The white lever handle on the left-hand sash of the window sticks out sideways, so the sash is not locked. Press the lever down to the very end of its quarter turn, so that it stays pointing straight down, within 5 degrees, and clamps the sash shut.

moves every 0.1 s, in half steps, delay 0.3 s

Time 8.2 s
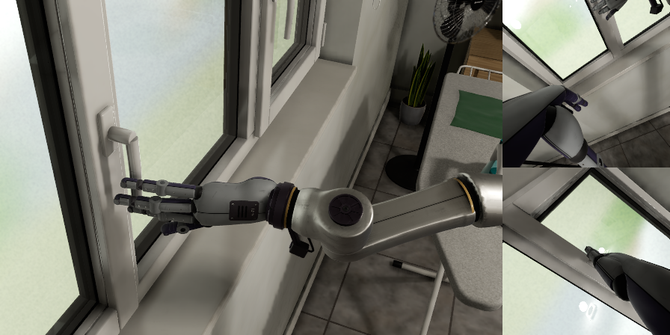C537 R483630420445503584416497445027t562614582i532646619m506670611r478661606 L543656309500600499597500477106t517512636i528385637m505384638r482384634

R532500485i501509490
hold
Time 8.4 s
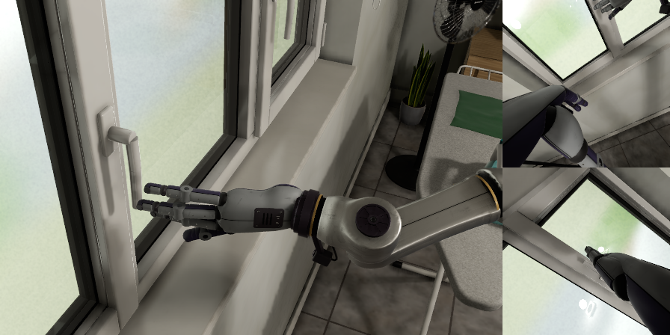C537 R491630416446503584416496446027t562614582i532647619m505670611r478661606 L543656309500600499597500476106t517512636i528385637m505384638r482384634

hold
Ri500502497
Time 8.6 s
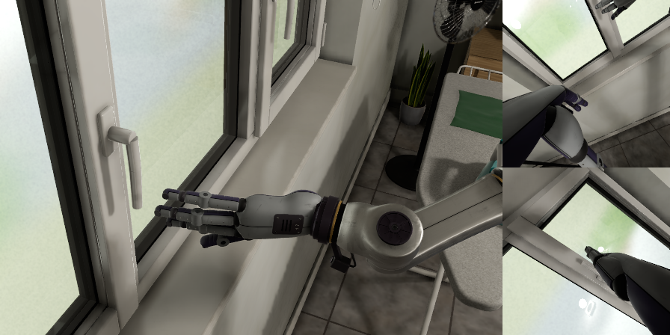C537 R497630414446503584416496446031t562614582i533653612m505670611r478661606 L543656309500600499597500477106t517512636i528385637m506384638r482384634

hold
hold
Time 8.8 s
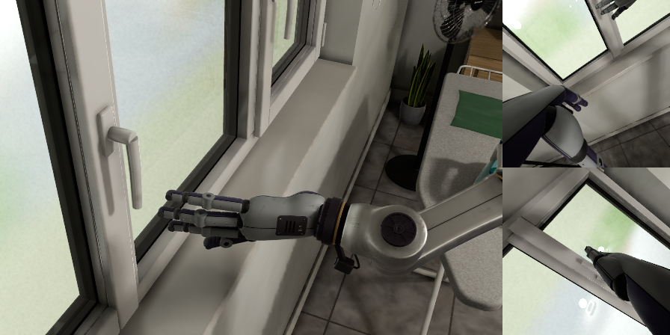C537 R497630414446503584416496446033t562614582i533657608m505670611r478661606 L543656309500600499597500477106t517512636i528385637m506384638r482384634

hold
Ri500500499
hold
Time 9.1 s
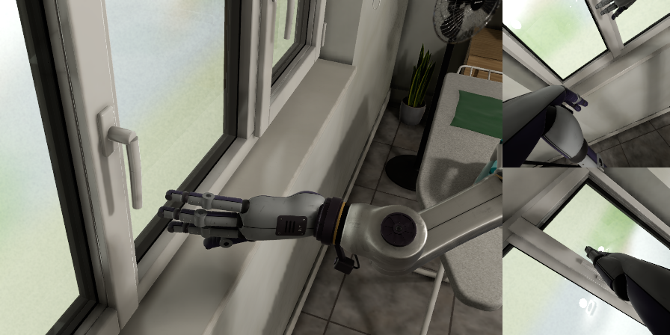C537 R497630414446503584416496446033t562614582i533658606m505670611r478661606 L543656309500600499597500477106t517512636i528385637m506384638r482384634

hold
hold
hold
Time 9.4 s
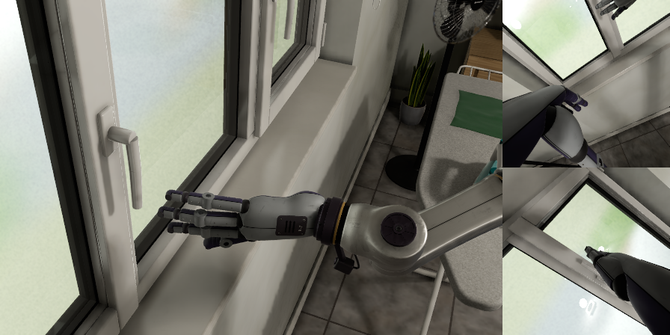C537 R497630414446503584416496446033t562614582i533659606m505670611r478661606 L543656309500600499597500477106t517512636i528385637m506384638r482384634

hold
hold
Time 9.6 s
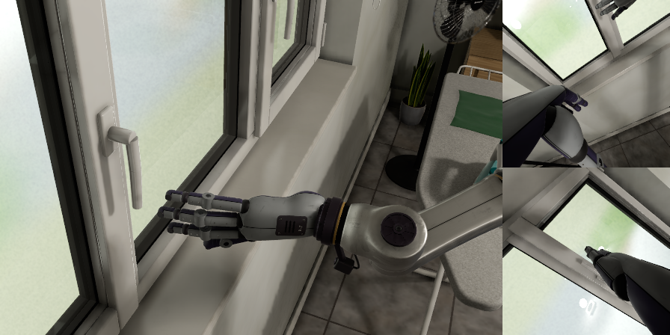C537 R497630414446503584416496446033t562614582i533658605m505670611r478661606 L543656309500600499597500477106t517512636i528385637m505384638r482384634

hold
hold
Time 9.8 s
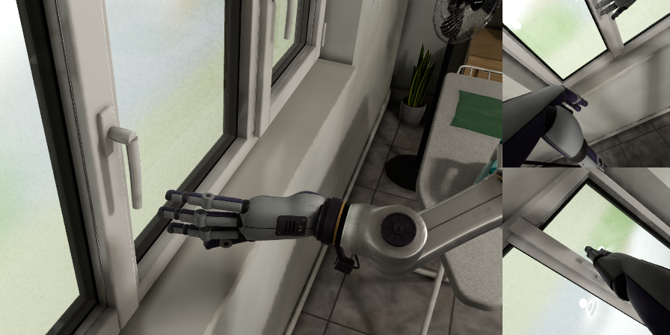C537 R497630414446503584416496446033t562614582i533658605m505670611r478661606 L543656309500600499597500477106t517512636i528385637m505384638r482384634

hold
hold
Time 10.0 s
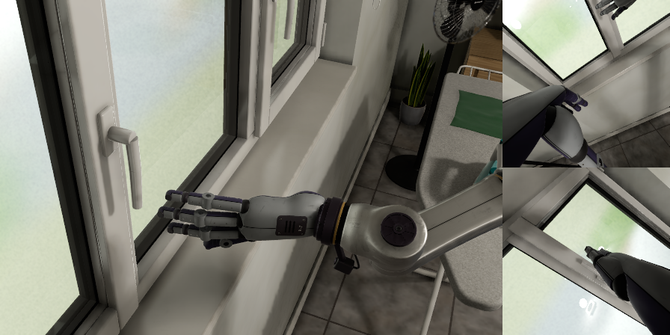C537 R497630414446503584416496446033t562614582i533658605m505670611r478661606 L543656309500600499597500477106t517512636i528385637m506384638r482384634

hold
hold
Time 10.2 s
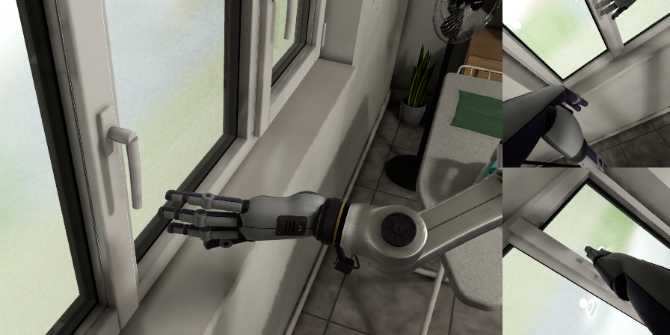C537 R497630414446503584416496446033t562614582i533658605m505670611r478661606 L543656309500600499597500477106t517512636i528385637m505384638r482384634

done
